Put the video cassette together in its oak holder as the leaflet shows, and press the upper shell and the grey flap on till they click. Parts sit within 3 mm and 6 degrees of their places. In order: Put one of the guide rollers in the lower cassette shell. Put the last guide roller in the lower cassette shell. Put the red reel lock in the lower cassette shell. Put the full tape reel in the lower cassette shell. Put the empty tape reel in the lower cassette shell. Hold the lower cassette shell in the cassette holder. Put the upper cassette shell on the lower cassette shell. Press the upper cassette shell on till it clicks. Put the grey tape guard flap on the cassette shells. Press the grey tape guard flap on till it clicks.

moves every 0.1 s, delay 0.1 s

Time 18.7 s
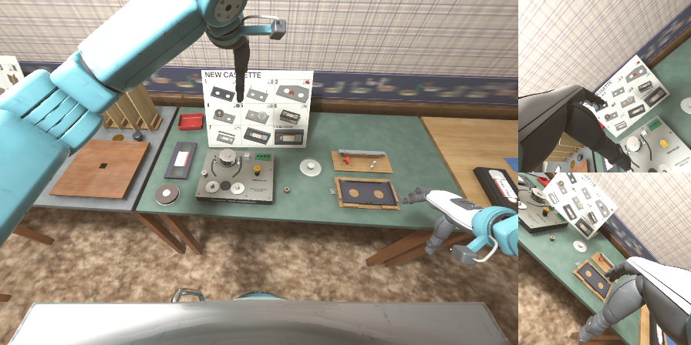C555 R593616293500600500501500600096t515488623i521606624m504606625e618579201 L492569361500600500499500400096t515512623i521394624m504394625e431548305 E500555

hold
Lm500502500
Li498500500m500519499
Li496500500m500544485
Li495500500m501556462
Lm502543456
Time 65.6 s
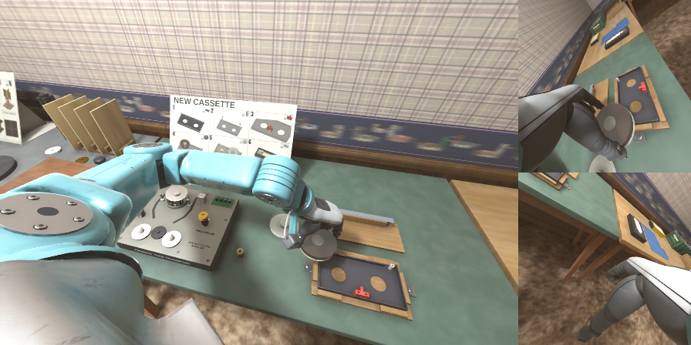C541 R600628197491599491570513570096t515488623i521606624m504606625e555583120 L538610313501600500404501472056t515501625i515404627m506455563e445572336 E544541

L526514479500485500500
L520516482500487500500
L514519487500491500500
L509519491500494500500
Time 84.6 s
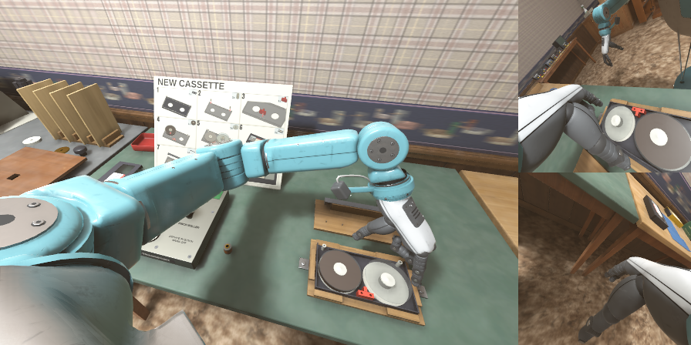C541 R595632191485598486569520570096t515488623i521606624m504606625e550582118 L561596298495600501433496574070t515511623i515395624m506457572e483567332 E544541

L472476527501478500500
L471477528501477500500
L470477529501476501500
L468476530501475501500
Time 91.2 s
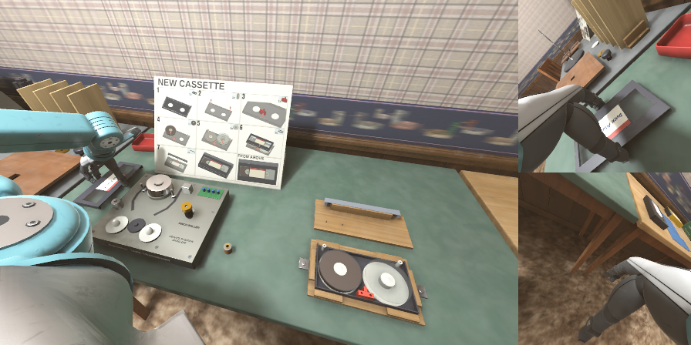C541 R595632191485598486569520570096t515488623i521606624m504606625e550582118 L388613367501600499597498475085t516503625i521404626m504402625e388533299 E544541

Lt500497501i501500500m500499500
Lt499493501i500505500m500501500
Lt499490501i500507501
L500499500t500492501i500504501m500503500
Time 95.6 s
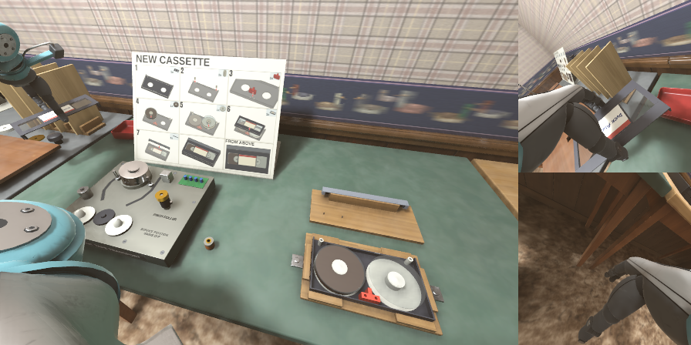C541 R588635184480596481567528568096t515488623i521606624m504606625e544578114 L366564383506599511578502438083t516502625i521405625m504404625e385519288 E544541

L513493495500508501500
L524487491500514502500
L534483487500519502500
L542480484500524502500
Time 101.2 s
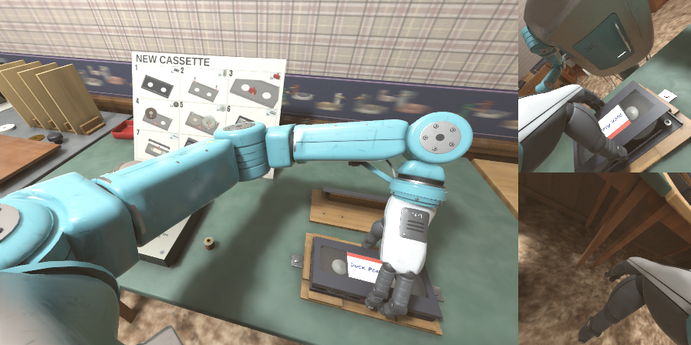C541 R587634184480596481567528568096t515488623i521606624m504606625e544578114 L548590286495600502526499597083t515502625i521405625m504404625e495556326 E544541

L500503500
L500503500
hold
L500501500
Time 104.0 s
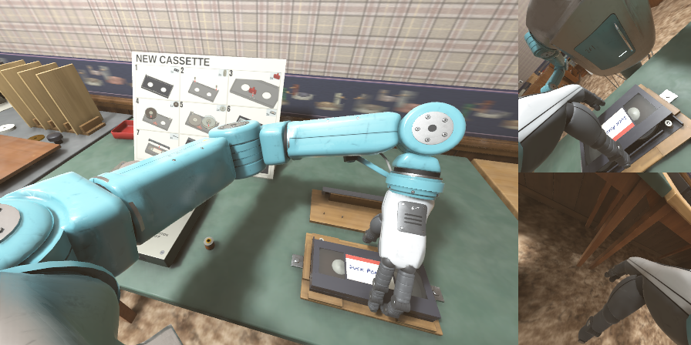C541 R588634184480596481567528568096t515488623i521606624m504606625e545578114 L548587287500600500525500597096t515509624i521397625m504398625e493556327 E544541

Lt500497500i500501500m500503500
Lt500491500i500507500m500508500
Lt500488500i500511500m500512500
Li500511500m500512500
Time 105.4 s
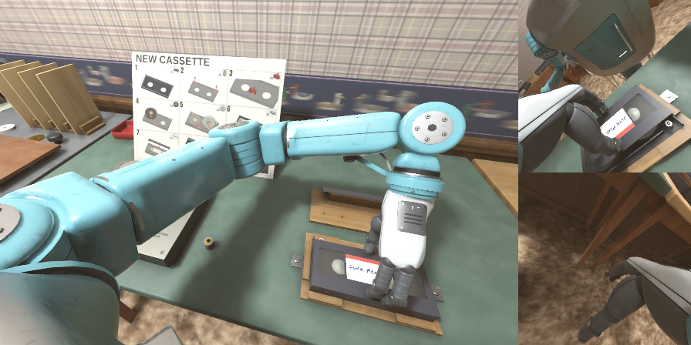C541 R588634184480596481567528568096t515488623i521606624m504606625e544578114 L548587286500600500525500597055t515488624i521417626m504418625e493556327 E544541

L500506500m500499500
L500508500m500499500
L500508500
L500511501500500500500i500499500
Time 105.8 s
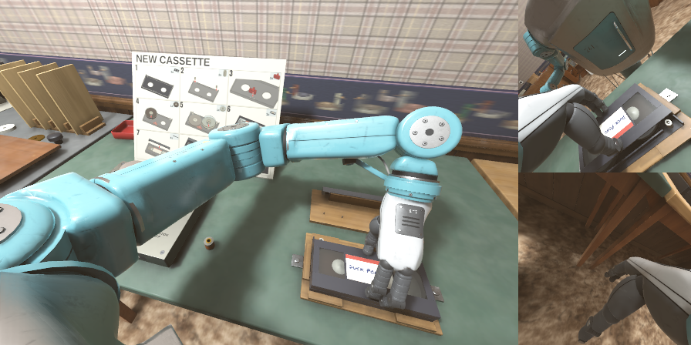C541 R588634184480596481567528568096t515488623i521606624m504606625e545578114 L548588286500600500525500597057t515490624i521417625m504417625e493557327 E544541

L500514501
L500516501
L500518501
L500518501m500498501
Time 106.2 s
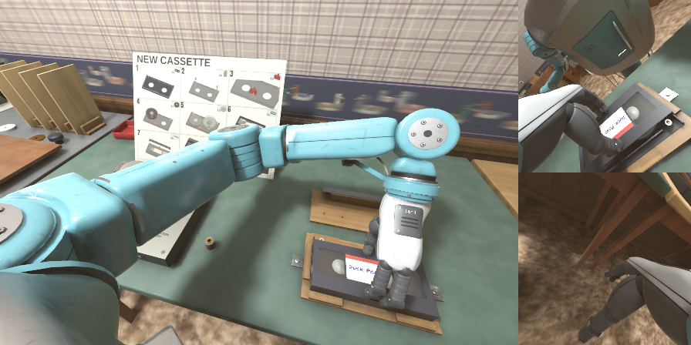C541 R588635184480596481567528568096t515488623i521606624m504606625e545579114 L549589287501600499525500597057t515490624i521418625m504418625e493558328 E544541

Lt500499501i500498501
L501501501500500500500t500498501m500498501
hold
hold
Lt499499500
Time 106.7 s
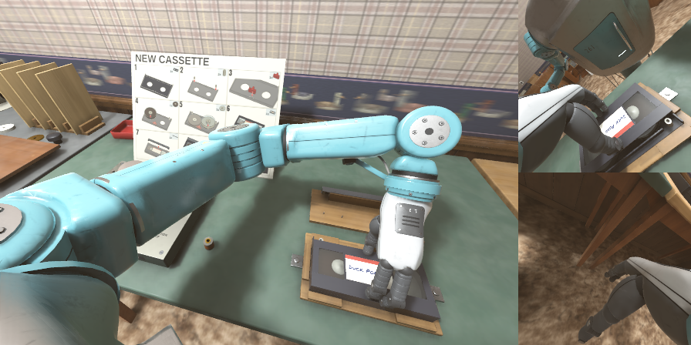C541 R587634184480596481567528568096t515488623i521606624m504606625e544578114 L548588286500600499525500597058t516489625i521416626m504417626e493557327 E544541

Li500500499
R500501500 L500501500t500497500m500501500
L500498500t500493499i500503499m500503499
L500491500i500503500
L500480500t500502500i500499501m500499500
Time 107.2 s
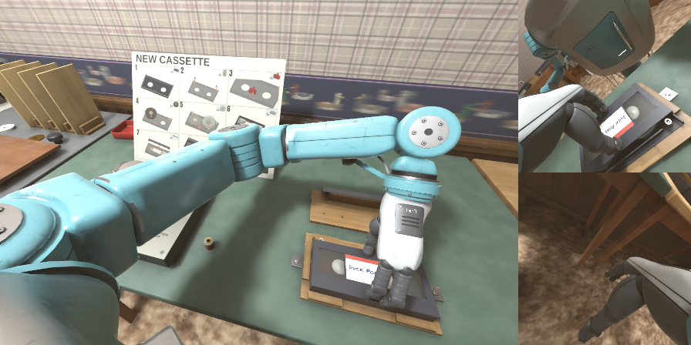C541 R587635184480596481567528568096t515488623i521606624m504606625e544578114 L549588286500600500525500597055t515487625i521417625m504417625e493557327 E544541

L500479500i500498500
L500488500i500498500
hold
hold
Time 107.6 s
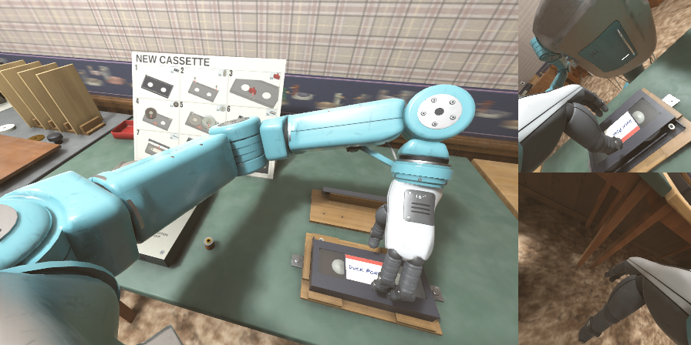C541 R587635184480596481567528568096t515488623i521606624m504606625e544578114 L549581286501600500525500597056t515488625i521417625m504417625e494554327 E544541

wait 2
Lt500503500i500497501m500504499
Lt500509500i498490501m500521490
Lt500513500i496486500m501535472
Lt501515500i495482498m502534456
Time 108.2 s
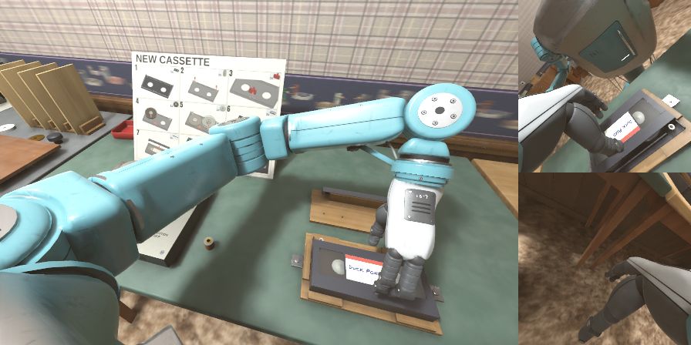C541 R587635184480596481567528568096t515488623i521606624m504606625e544578114 L548581286501600499525500597059t515494625i520410626m504429620e494554327 E544541

Lt500515499m502520464
Lt500510498i498493498
Lt500506498m500502493
Lm500500495
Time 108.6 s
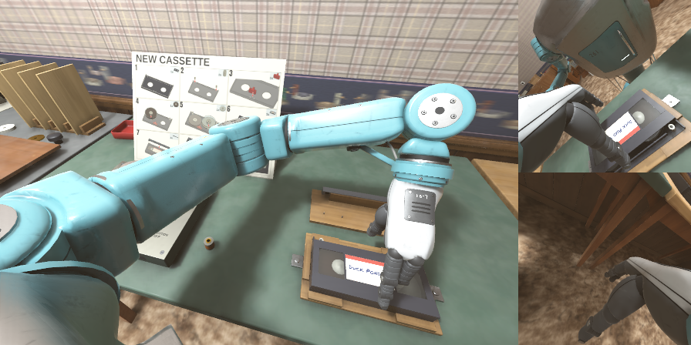C541 R587635184480596481567528568096t515488623i521606624m504606625e544578114 L548581286501600499525500597069t515511623i516396624m506457579e494554327 E544541

Lt500501500m500499495
Lm500499497
hold
hold
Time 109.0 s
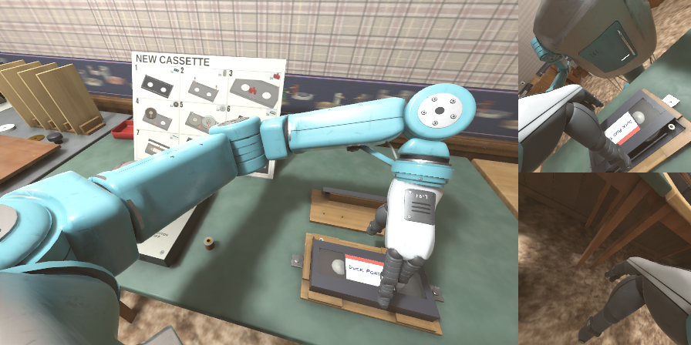C541 R587635184480596481567528568096t515488623i521606624m504606625e544578114 L548581286501600499525500597070t515512623i516397625m506456574e494554327 E544541

L502490503499495500500t500498501i499503501
L504481507499490501500t500493501i500508500
L506482513499482501500t500488501i500512500
L508489517498476501500t500487501i500511497e485493509
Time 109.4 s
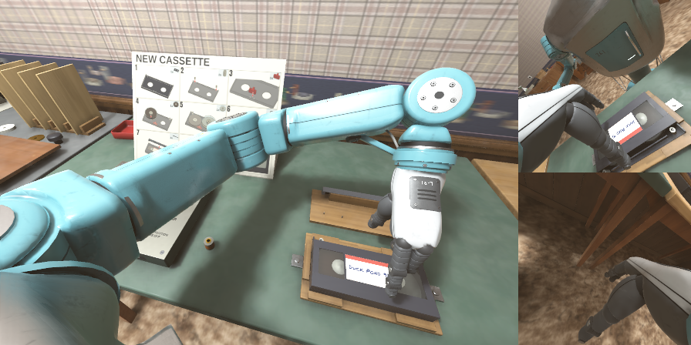C541 R588635184480596481567528568096t515488623i521606624m504606625e544578114 L550576288500600499515501599064t515509624i515403626m506456574e493553328 E544541

L509496520497472501500t500490501i500511490e481497511
L509501521498470502500i500512483e480500510
L508505520498469503500t500499497i501510485e479503509
L508505519498469502500t500496493i501509491
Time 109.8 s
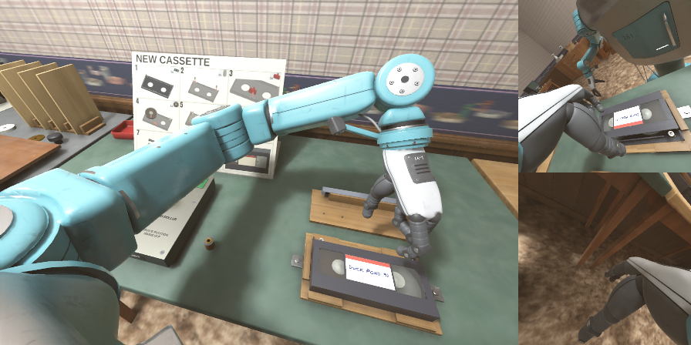C541 R588635184480596481567528568096t515488623i521606624m504606625e544578114 L553575295499600496480504598044t516497625i516418616m506456574e486551332 E544541

L507506518498470502500t499491487i501510498
L507507517499471502500t500488484i501511500
L505507515499473503500t501489487i501507500
L504506513499475503500t502490493i501505500
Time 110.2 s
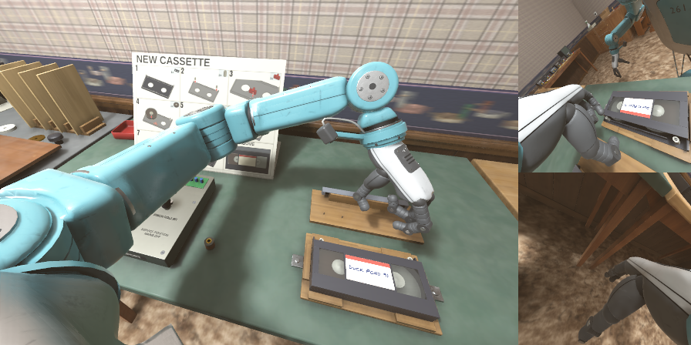C541 R588635184480596481567528568096t515488623i521606624m504606625e544579114 L556578304498600492436504576026t516486611i517432608m506456574e478553335 E544541

L503504511499477502500t501491497i500503500
L502504509499478502500t501489499i500503500
L501504508499479502500t501491500e488496504
L501503506500480502500t500502499i501503499m500500499
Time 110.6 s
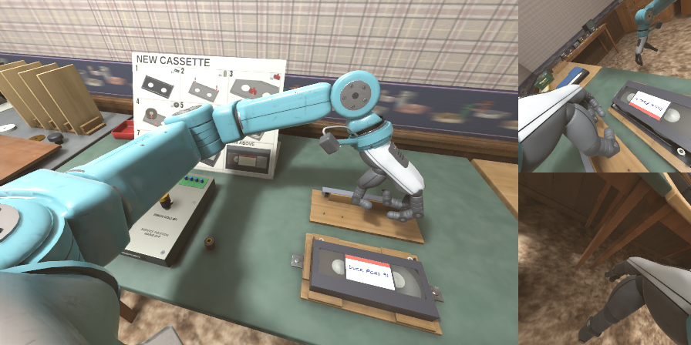C541 R588635184480596481567528568096t515488623i521606624m504606625e545579114 L557580308497599490416503554015t517476607i517435608m506456574e473553337 E544541

L500502506500480502500t500503500i500501500m501500500
L500502505499480502500t500499500m500500501
L500502506499481503500t500497500m500500501
L500501505500481503500t500495500
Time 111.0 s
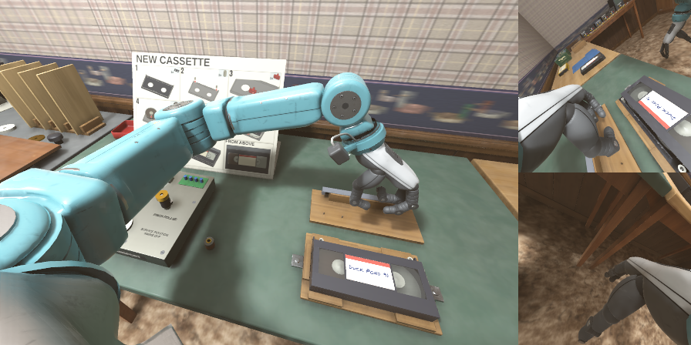C541 R588635184480596481567528568096t515488623i521606624m504606625e544579114 L558581311497599488403500524011t517473607i518437608m506457574e468551338 E544541

L499500505500480503500t500499499i500501499m500500499
L499500505500480502500t500498500i500499500
L500500506500481502500
L501500507500481503500i500499500
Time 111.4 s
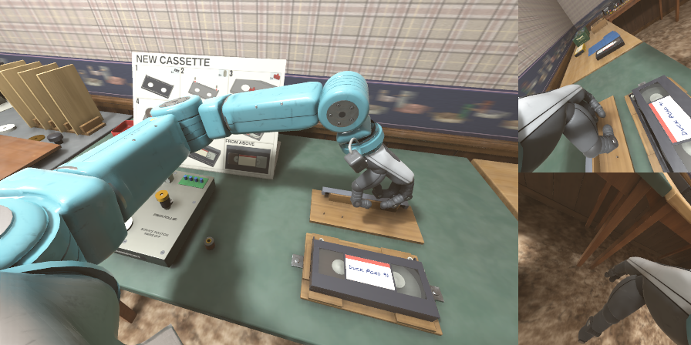C541 R588635184480596481567528568096t515488623i521606624m504606625e544579114 L557581313497599487400496496008t517470606i518437608m506457574e467550338 E544541

L501500507499480503500m500500501
L501500507499479503500e505492500
L501499508500479503500
L502499509500478504500
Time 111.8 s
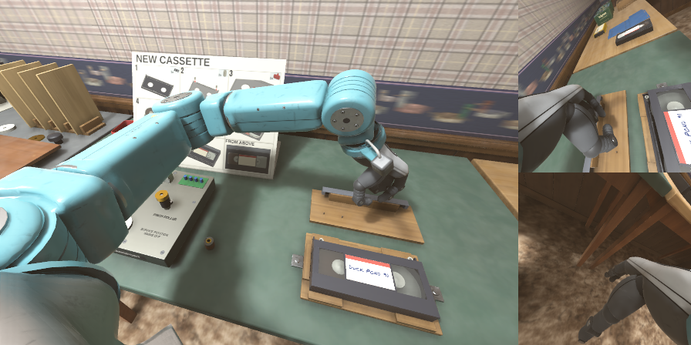C541 R588635184480596481567528568096t515488623i521606624m504606625e544578114 L558581316496599485406492467008t517469606i518436608m506457574e468548338 E544541

L503499511500477504500
L504500512500475505500
L505500513500473505500
L505501514500472505500
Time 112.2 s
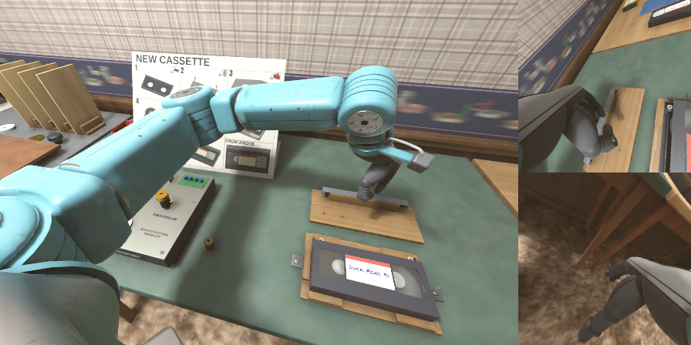C541 R588635184480596481567528568096t515488623i521606624m504606625e544578114 L559581320496598483424486437008t517469606i518436608m506457575e473545337 E544541

L505502515500473505500
L505503515500474505500e520493493
L505505513500476505500
L504507511500480504500
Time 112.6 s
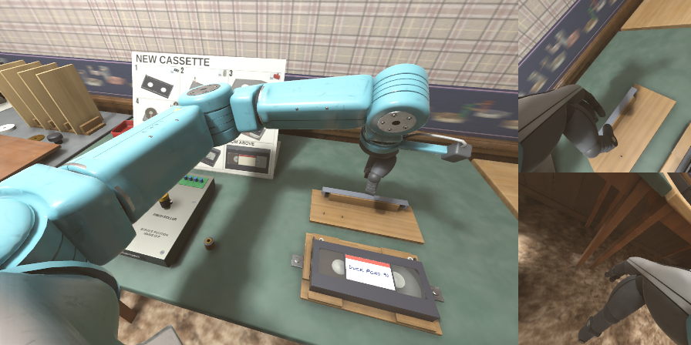C541 R587635184480596481567528568096t515488623i521606624m504606625e544578114 L561581326496598481451481415008t517469606i518436608m506457575e482543335 E544541

L503512509500484504500
L502515507500488503500
L502511504
hold
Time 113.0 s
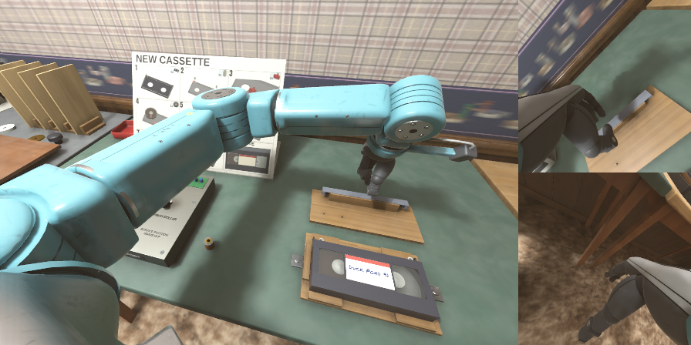C541 R587635184480596481567528568096t515488623i521606624m504606625e544578114 L562586330495598480476479405008t517469606i518436608m506457575e487544332 E544541

hold
hold
L499508500
L499514500
L500515500
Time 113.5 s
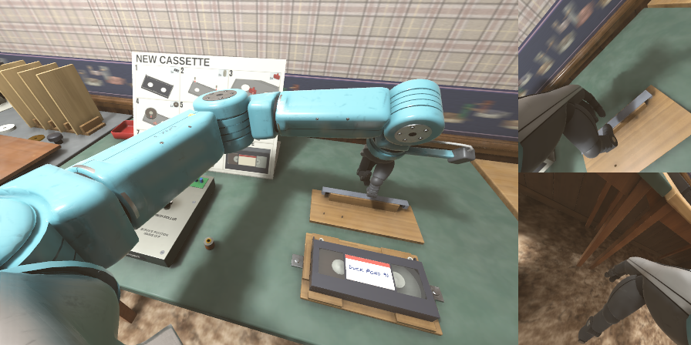C541 R588635184480596481567528568096t515488623i521606624m504606625e544578114 L563588330495598480476479405008t517469606i518436608m506457575e488545332 E544541

L500512500
L500509500
L500506500
hold
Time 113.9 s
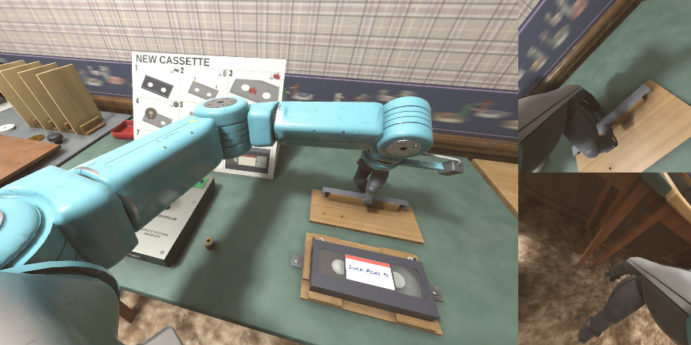C541 R588635184480596481567528568096t515488623i521606624m504606625e544578114 L562593330495598480475479405008t517469606i518436608m506457575e487548332 E544541

hold
Lt500498500i500503500
Lt500495500i500505500
Lt500497500
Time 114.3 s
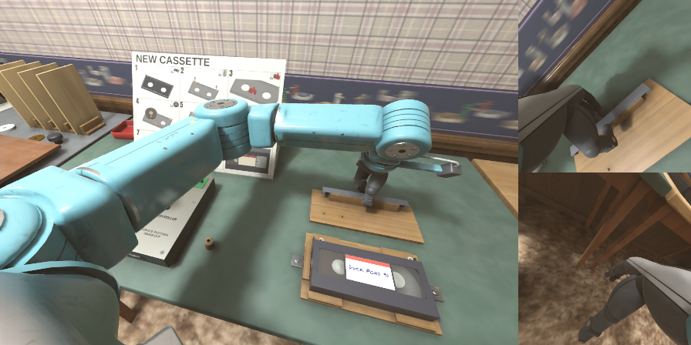C541 R588635184480596481567528568096t515488623i521606624m504606625e544578114 L563594330495598480476479405008t517469607i518436608m506457575e487548332 E544541

Lt500501500i500505500
Lt501499499i501502499m500500499
Lt501496498i501503498m500500497
Lt501495497
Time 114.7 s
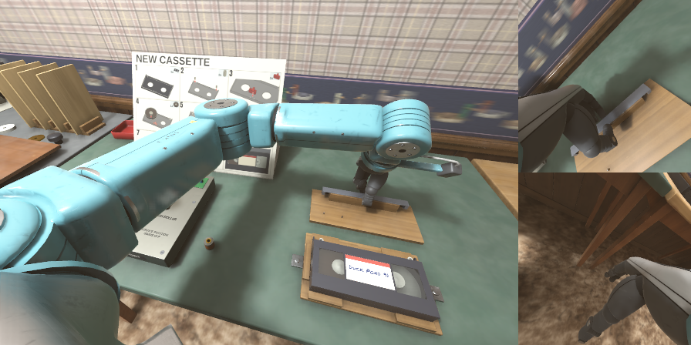C541 R588635184480596481567528568096t515488623i521606624m504606625e544578114 L563594330495598480476479405006t517469607i518440608m506457574e487548332 E544541

Lt500494497i500504498m500500497
Lm500500497
Lt500495498m500500497
Li501505498m500500497
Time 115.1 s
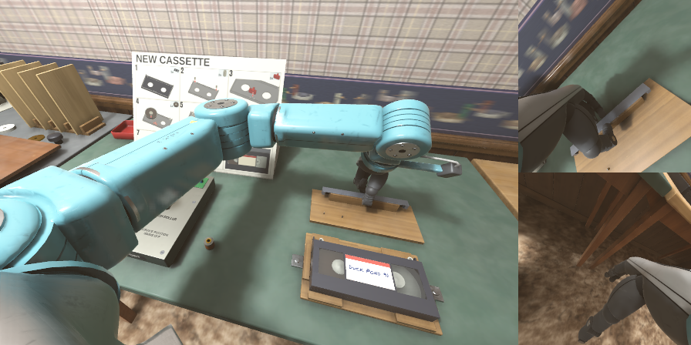C541 R588635184480596481567528568096t515488623i521606624m504606625e544578114 L563594330495598480475479405005t517468607i518439608m506456570e487548332 E544541

Lm500500497
Lm500500497
Lm500500497
Lm500500497
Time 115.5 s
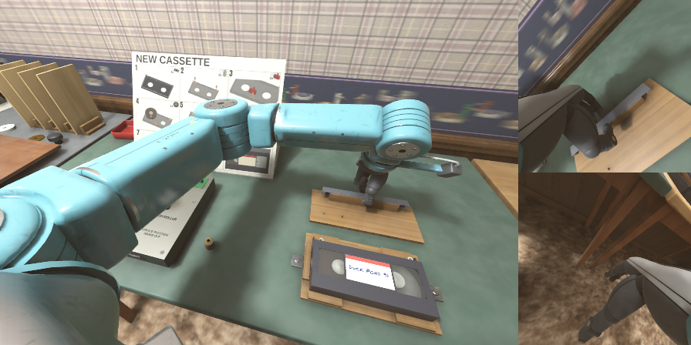C541 R588635184480596481567528568096t515488623i521606624m504606625e544578114 L563594330495598480476479405005t517468607i518439608m506456566e487548332 E544541

hold
Lm500499498
hold
Lm500499499
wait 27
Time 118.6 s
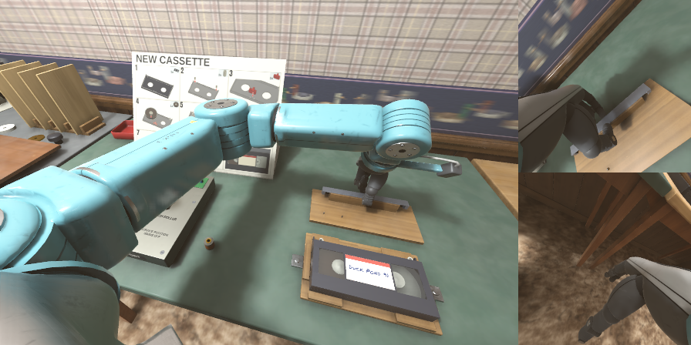C541 R588635184480596481567528568096t515488623i521606624m504606625e544578114 L563594330495598480476479405006t517468607i518439608m506455563e487548332 E544541

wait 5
L500497500
L500494500
L500487500
L500484500
L501489500
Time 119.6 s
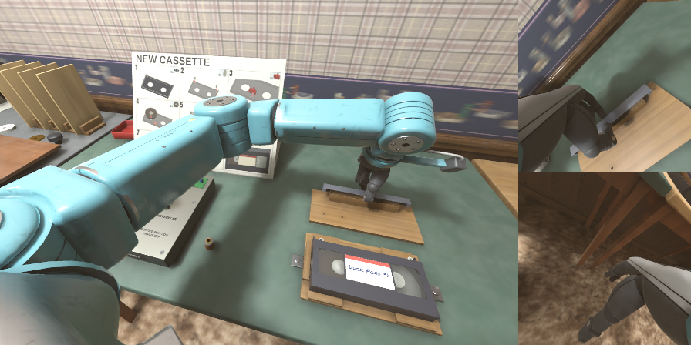C541 R588635184480596481567528568096t515488623i521606624m504606625e544578114 L562591330495598480476479405004t517467606i518440608m506455563e487547332 E544541

L500496500
hold
hold
hold
L496488501501502499500e495491503
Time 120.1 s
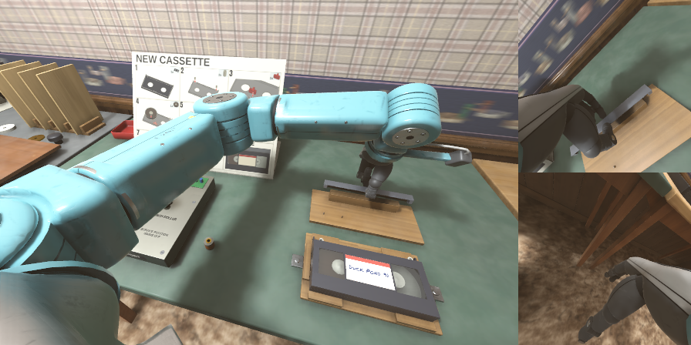C541 R588635184480596481567528568096t515488623i521606624m504606625e544578114 L563588330495598480475479405004t517467606i518440608m506455563e488546332 E544541

L490478501501504498500e487487506
L479480501501509496500
L469490499500514495500
L464494495498517494500
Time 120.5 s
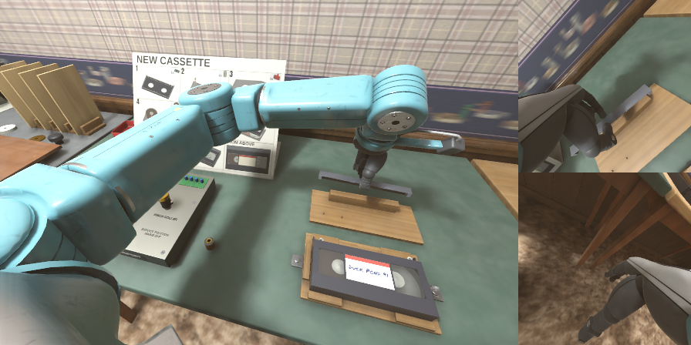C541 R588635184480596481567528568096t515488623i521606624m504606625e544579114 L557582331497598482466482408004t517467606i518440608m506455563e482543335 E544541

L466492488495516494500
L476481476491512495500
L487474466489507497500
L500479458492498502500e517487498
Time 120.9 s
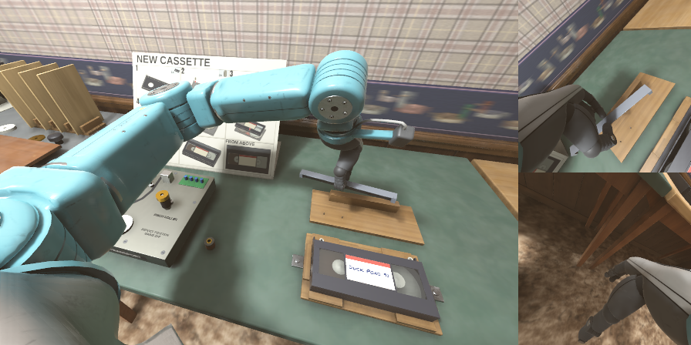C541 R588635184480596481567528568096t515488623i521606624m504606625e545579114 L545576323501596474447478418004t517467606i518440608m506455563e464544339 E544541

L509492456497489506500e538485493
L514506460501485507500e544483489
L514517468504485507500e540481487
L511524476505487507500e535481486
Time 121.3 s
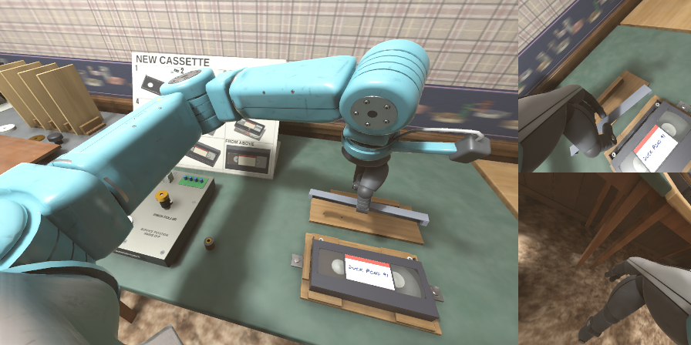C541 R588635184480596481567528568096t515488623i521606624m504606625e544579114 L547573308499595470458472414004t517467606i518440608m506455563e475538337 E544541

L510528482505489505500e530485486
L506528488504492503500e521495490
L503524494503495502500
L502515497
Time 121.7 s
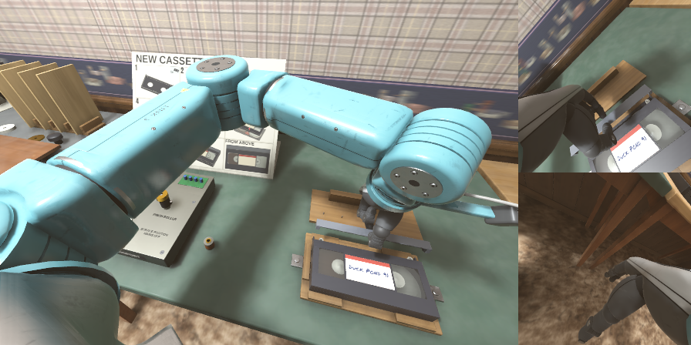C541 R587635184480596481567528568096t515488623i521606624m504606625e544578114 L551584300496597477475476406004t517467606i518440608m506455563e488532331 E544541

L501506499500499500500
hold
hold
L500502501
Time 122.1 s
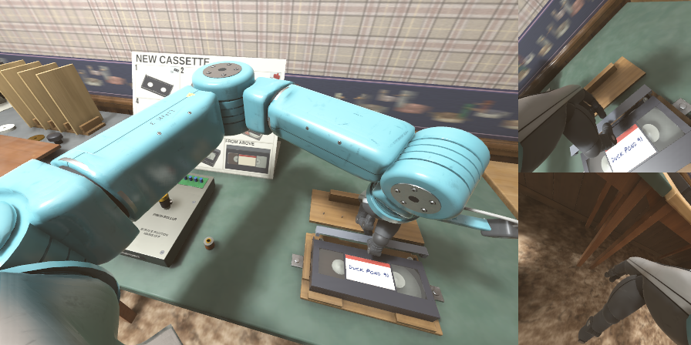C541 R587635184480596481567528568096t515488623i521606624m504606625e544578114 L551588299496597477477477405004t517467606i518440608m506455563e490534331 E544541

L500505501
L500507501
L500507500501500499500
L500506500
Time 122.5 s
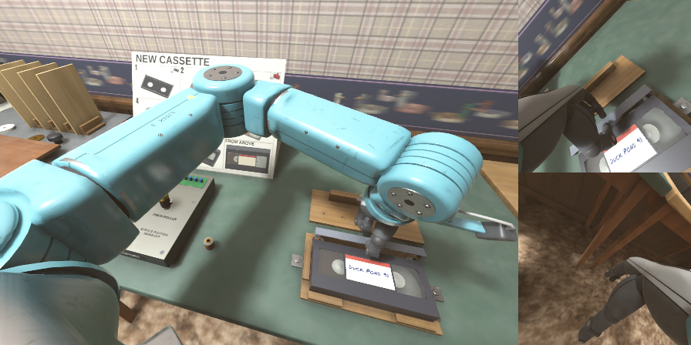C541 R587635184480596481567528568096t515488623i521606624m504606625e544578114 L551590299496597477477477405004t517467606i518440608m506455563e489535331 E544541

L500505500
L500504500
L500504500
L500504500
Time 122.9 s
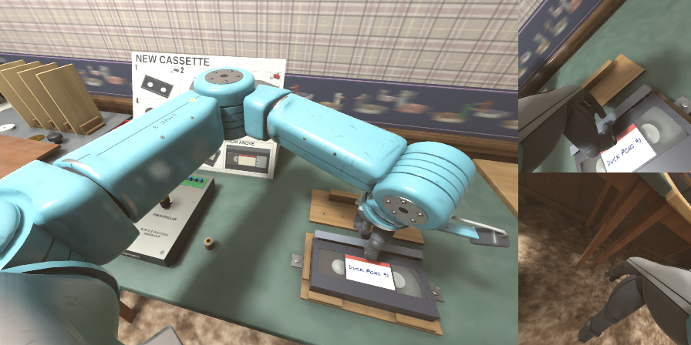C541 R587635184480596481567528568096t515488623i521606624m504606625e544578114 L551592299497598478477478405004t517467606i518440608m506455563e490536331 E544541

L500504500
hold
hold
L500500499
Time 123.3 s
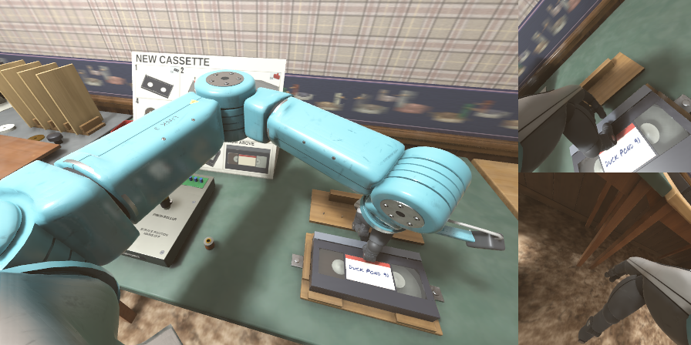C541 R587635184480596481567528568096t515488623i521606624m504606625e544578114 L551594299497598478477478405004t517467606i518440608m506455563e490537331 E544541

hold
L500500500
Lt500498499i500502499
Lt500500501i500501500
Lt500501500i500499500
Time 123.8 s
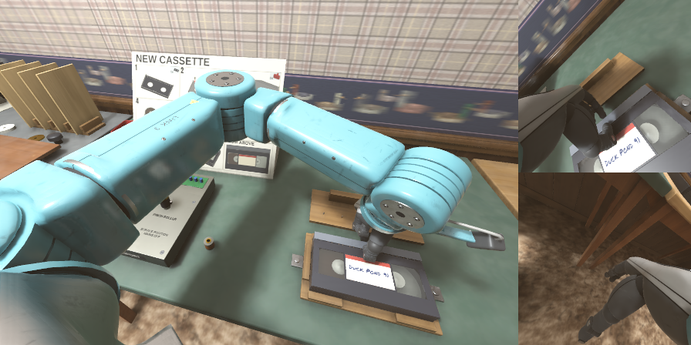C541 R587635184480596481567528568096t515488623i521606624m504606625e544578114 L551594299497598478477478405004t517467606i518440608m506455563e490537331 E544541

Lt500502500i500498500
Lt500504501i500497500
Lt500504500i499495500m500501503
Lm500501506
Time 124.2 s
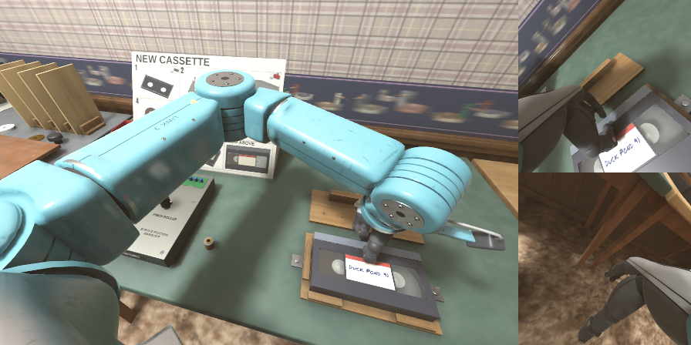C541 R587635184480596481567528568096t515488623i521606624m504606625e544578114 L551594299497598478477478405008t517470607i518438608m506455563e490537331 E544541

hold
Lm500500506
Lm500500505
Lm500500504
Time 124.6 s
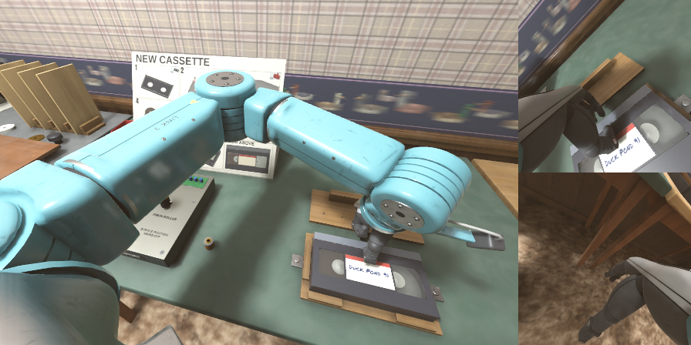C541 R587635184480596481567528568096t515488623i521606624m504606625e544578114 L551594299497598478477478405011t517472607i517435608m506456569e490537331 E544541

Lm500500503
hold
hold
L500497500
L500494499
